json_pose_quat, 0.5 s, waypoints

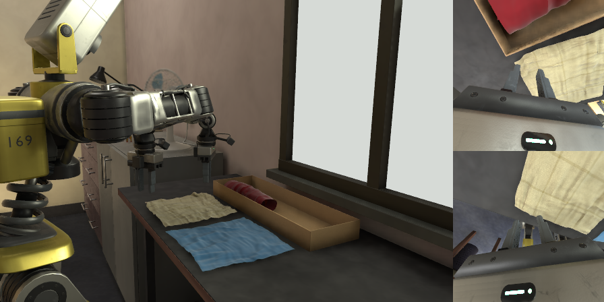R 359 136 68, 0 0 -100, 30 -95 0, 34. L 574 75 77, 0 0 -100, -78 -62 0, 34. Base. Camera -297 -887 414, 70 69 -18, 71 -71 1
{"right": {"position": [0.359, 0.136, 0.068], "rotation": [0.000, -0.989, -0.151, -0.002], "gripper": 0.034}, "left": {"position": [0.574, 0.075, 0.077], "rotation": [0.001, -0.901, 0.434, 0.000], "gripper": 0.034}, "base": [0.000, 0.000, 0.000]}

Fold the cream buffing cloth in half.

{"right": {"position": [0.339, 0.067, 0.087], "rotation": [0.000, -0.993, 0.117, 0.000], "gripper": 0.042}, "left": {"position": [0.549, 0.003, 0.088], "rotation": [0.001, -0.984, 0.179, 0.001], "gripper": 0.038}}
